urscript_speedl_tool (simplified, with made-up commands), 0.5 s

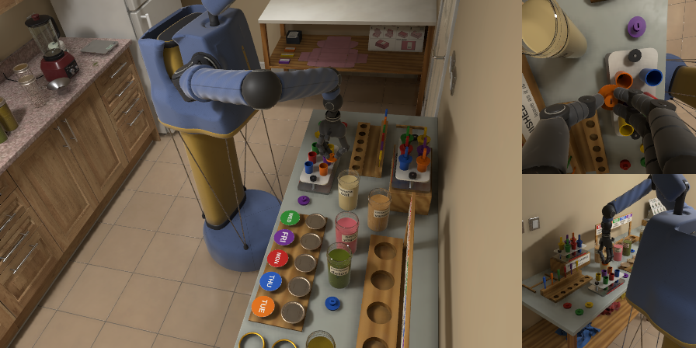R 165 1231 1423, -1 100 0, -88 -1 47, 15, tips 0 -20 176, 15 17 176, -15 18 177. Base. Camera 1397, -8 68 73, 99 11 0

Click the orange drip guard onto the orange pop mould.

speedl(in_tool([0.005, 0.056, -0.021, 0.01, 0.00, -0.22]), a=5)
rq_move(255)
set_thumb([0.000, 0.000, 0.000])
set_index([0.000, 0.000, 0.000])
set_middle([0.000, 0.000, 0.000])
set_base([0.000, 0.000, 0.000])
